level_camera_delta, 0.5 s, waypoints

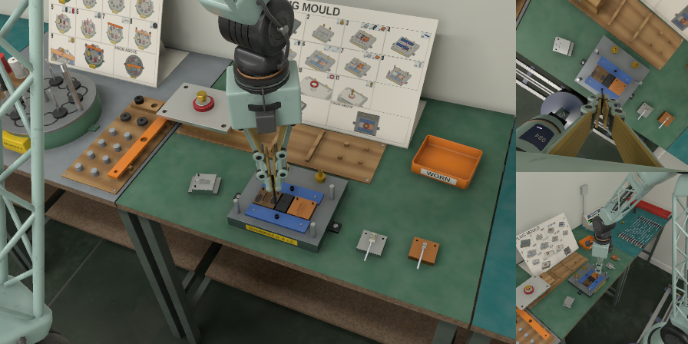R -38 731 692, 0 100 0, 100 0 3, 3. Base. Camera 1672, -7 72 70, 100 9 0

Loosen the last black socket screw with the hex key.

R498530500501558500497 B500500500
